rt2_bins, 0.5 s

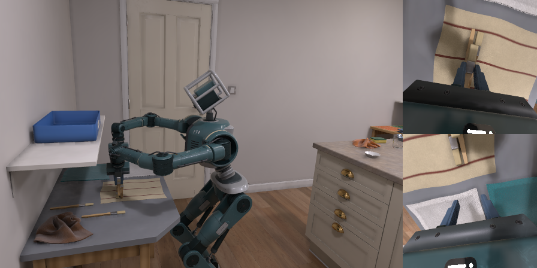R 509 -196 853, 2 10 -99, 100 -4 1, 50. L 519 -11 816, -2 -37 -93, -100 5 1, 19. Base. Camera 565 1397 1426, -32 -92 -24, -95 32 4

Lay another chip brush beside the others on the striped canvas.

0 128 128 128 128 128 128 140 129 92 117 128 128 128 223 128 128 128
